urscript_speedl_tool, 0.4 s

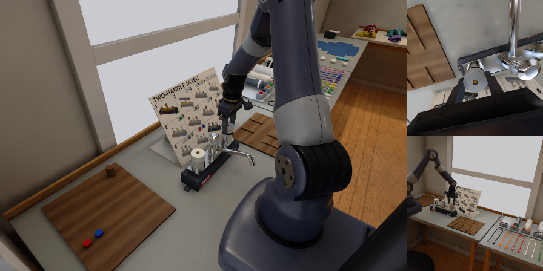R 117 518 739, 0 100 0, -59 0 -81, 47. Base. Camera 655, 2 61 79, 100 -3 0

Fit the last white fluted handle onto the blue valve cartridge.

speedl(in_tool([0.001, -0.001, 0.019, 0.00, 0.00, 0.00]), a=5)
rq_move(165)
set_base([0.000, 0.000, 0.000])
